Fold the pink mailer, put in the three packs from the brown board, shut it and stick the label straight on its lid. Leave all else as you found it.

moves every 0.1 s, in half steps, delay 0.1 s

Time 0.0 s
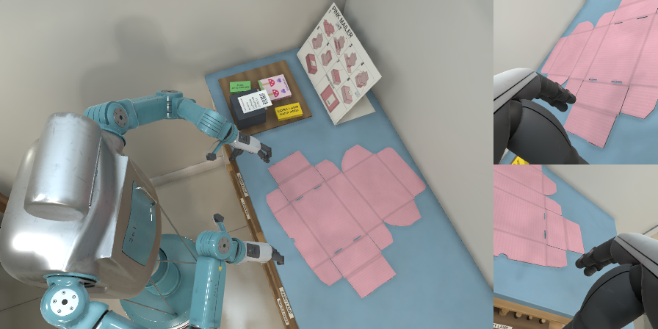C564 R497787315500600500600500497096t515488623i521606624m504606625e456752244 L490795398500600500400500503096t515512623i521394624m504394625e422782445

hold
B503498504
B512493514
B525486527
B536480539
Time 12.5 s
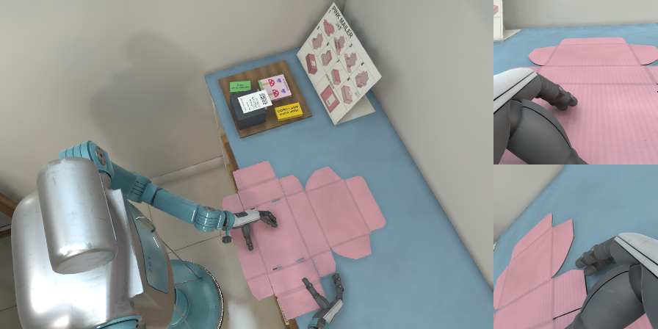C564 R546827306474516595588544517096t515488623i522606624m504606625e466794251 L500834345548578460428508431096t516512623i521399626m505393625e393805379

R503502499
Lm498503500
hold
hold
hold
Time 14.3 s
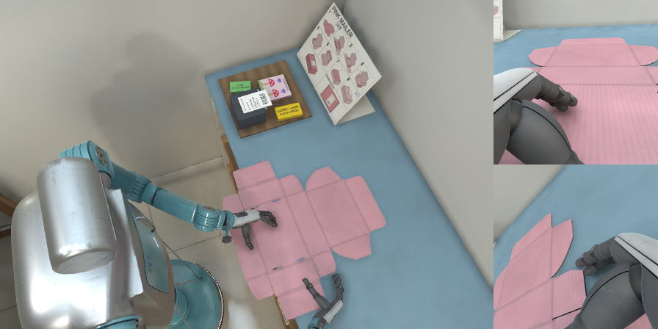C564 R546827306474516595588544517096t515488623i522606624m504606625e467793251 L500834345548578460428508431096t516509623i521399626m504393626e393805379

hold
hold
L503506499504500491500
L505506498510500480500
L504504495512500475500
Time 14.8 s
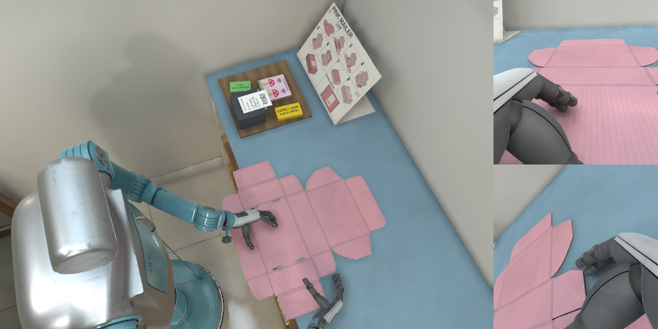C564 R546827306474516595588544517096t515488623i522606624m504606625e467793251 L501834345551576461429513431096t516509623i521398626m503396625e392806378

L502504494510498474500m500501500
L501504498510498476500t498498500m501500500e477504476
L498504499510498476500m501499500e483502489
L496504499510500476500m501497500e487500499
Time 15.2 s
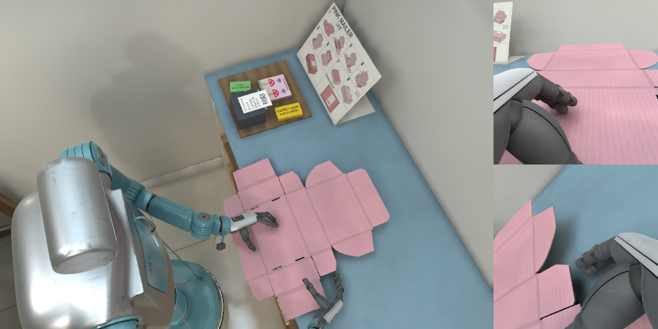C564 R546827306474516595588544517096t515488623i522606624m504606625e467793251 L501834344565569467433530432095t515508623i521398626m503398626e387807374

R500500506 L494504500511500478500t499498501m501497500e491500505
R498500533 L496504500507500488500m501497500
R494502564 L499504502502500494500
R490502580 Lt499500500
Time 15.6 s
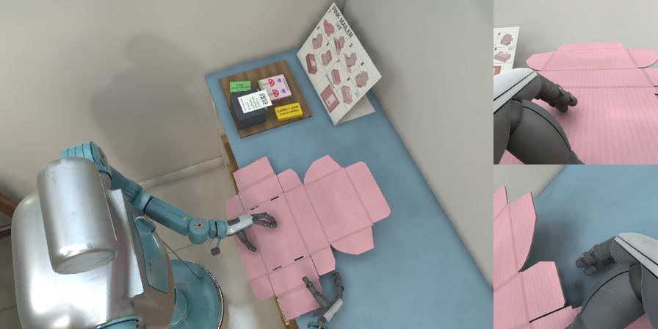C564 R546827311474516595588544517096t515488623i522606624m504607625e467793254 L500834344572562470437542434096t515507624i521398625m504394626e386807375

R480504583
R472504581
R468502576 L503502503501498503500
R473504552 L506498507493498517500t501497500e519496518
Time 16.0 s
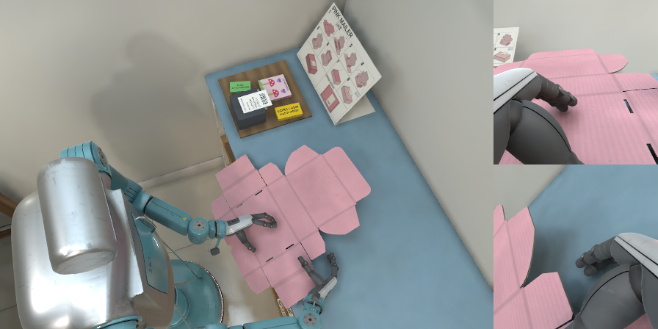C564 R542827326474516595588544517096t515488623i522606624m504607625e463795262 L500834344572562469437541435096t513510623i521398625m504394626e385807375

L510498506487496533500e536492529
L512500503485498539500t505497501
L510502502485500539500m499501500
L506506500485500533500t504497501
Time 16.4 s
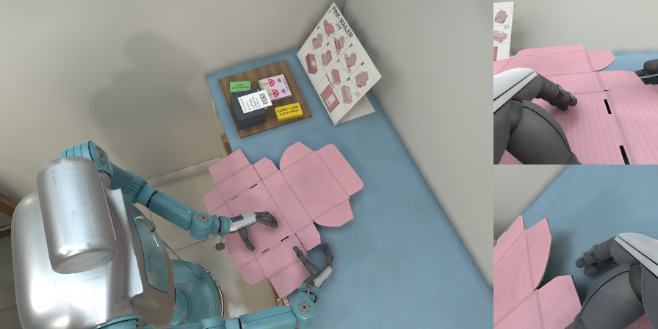C564 R540827331473516595588544518096t515488623i522606624m504607625e462795264 L501834344557574464430520431096t514510623i521398625m506393625e393805381

L504508501488500525500m498502500
L502510501488500519500
L502512501490500515500m497503500
L500518500490500513500t499503500m496503501
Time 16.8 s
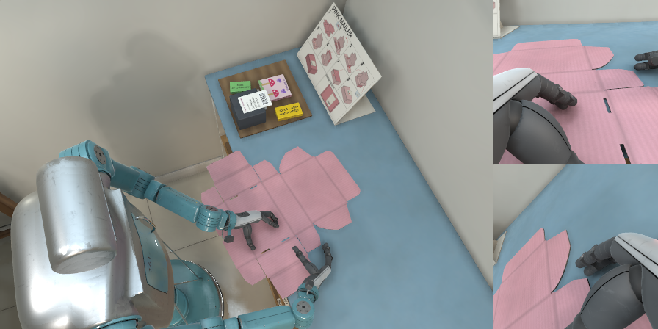C564 R539827331473516595588544517096t515488623i522606624m504607625e462795264 L501834345545578457428503430096t517507623i521398625m506392624e397804383

L500522500490500513500t498504500m496504502
Lt498504500
Lt499502500m495504503
Lm494505503
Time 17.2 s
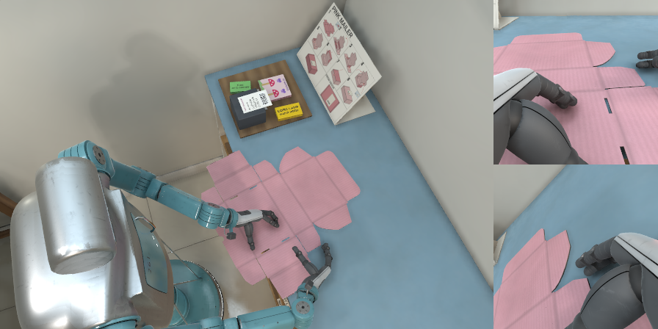C564 R539827331474516595588544517096t515488623i522606624m504607625e462795264 L501834345543578455429500430096t515512623i521398625m508392624e398804383

hold
Lm493505503
hold
R504502501 Lm492505503
hold
R504502501 Lm491505502
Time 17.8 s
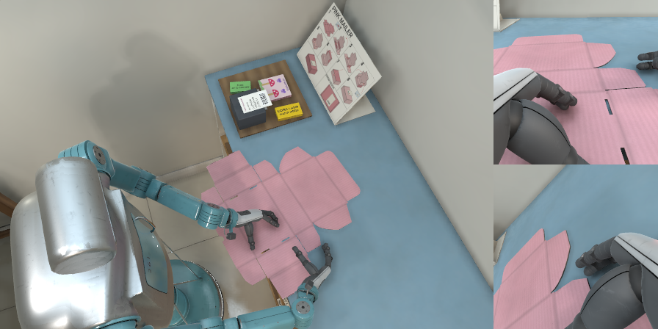C564 R539827331474516595588544517096t515488623i522606624m504607625e462795264 L502833345544578456429501430096t515512623i521398625m506393625e398804383

Lm491505502
Lm491505502
Lm491505502
hold
hold
Lm491506502
hold
hold
hold
hold
hold
hold
Lm491506501
hold
hold
Lm492507502
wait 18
Lm492508502
hold
hold
hold
hold
hold
hold
hold
Lm492508503
hold
hold
hold
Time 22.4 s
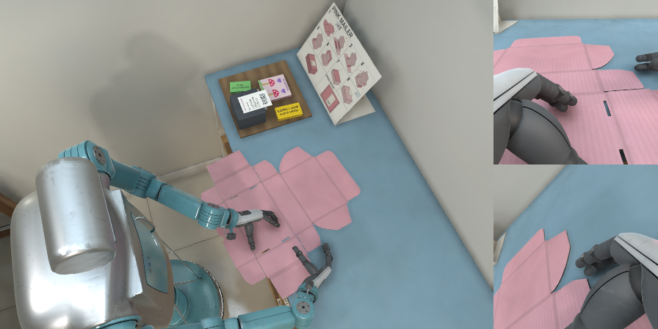C564 R539827331474516595588544517096t515488623i522606624m504607625e462795264 L502833345544578456428501430096t515512623i521398625m504394626e398804383

R509474488498500499500e501504477 L494490498
R510448476495498496500t500501501i500499501m500499500e502506451 L492454503494502510500m493508501
R492456467485492483500e495510431 L482448529497506501500
R469480464473486470500m500498500e487510424 L462466558503510493500t500499500i500498499m504498498
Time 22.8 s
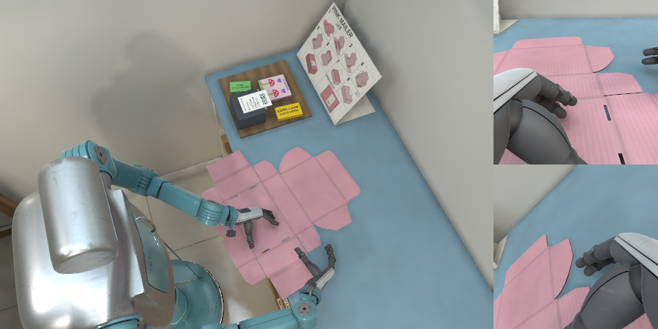C564 R540820327473522594590540517096t515488623i522606624m504606625e462797255 L500826347542578454427499431096t515512623i521397625m497402627e398803387

R458494464465484463500e477510428 L442490580508514490500m506494498
R458498464463486462500t500502501i500499501m500498500e472508440 L435496593513516490500t500498501i500499500m506495499
R458500464463486462500t500501501 L432498596516518493500m504497499
R459502462463486464500t500502501i500498501 L430496595517518496500m502500500e425430602
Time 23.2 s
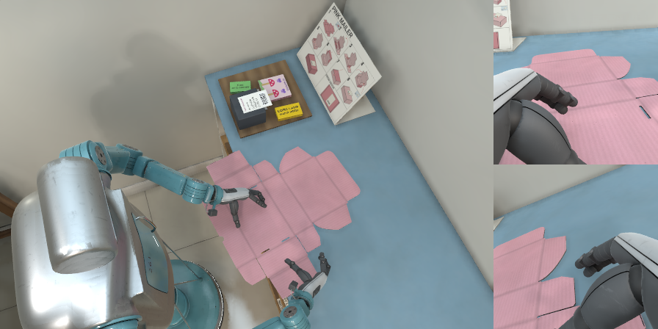C564 R531820319474554580597518518096t515490624i522604625m504604625e456799241 L487824366542580457420510440096t515510624i521398625m503396626e382795406

R461500463463488464500m500499500 L431496593518520498500e433414598
R460500465463490464500i500499500m500498500 L433494594522520500500t500498500i500501500m500502500e439402590
R458500466461490463500 L431494593522520504500
R458504466461490463500t500502500i500499500m500498500 L431494593523520507500t500498501m500502500
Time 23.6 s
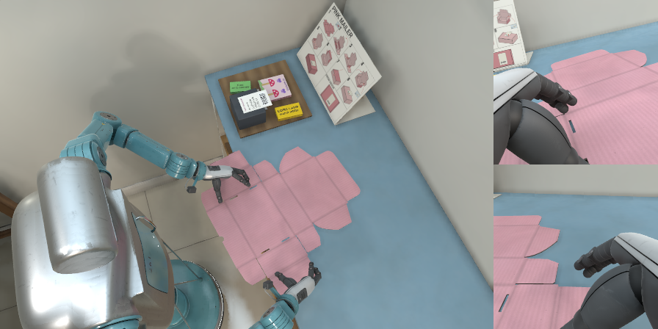C564 R523821310488579559597497524096t515491624i521602625m504602625e449800231 L471823386536586463413518455095t515508624i521398625m504398625e368775425

R458504466463490464500t500505501i500497501 L434494592524518510500i500501500
R461510467463490468500t500501500i500499500 L442500582522516511500
R476534480476494480500 L465528551512510509500
R494558493 L490558520505504504500
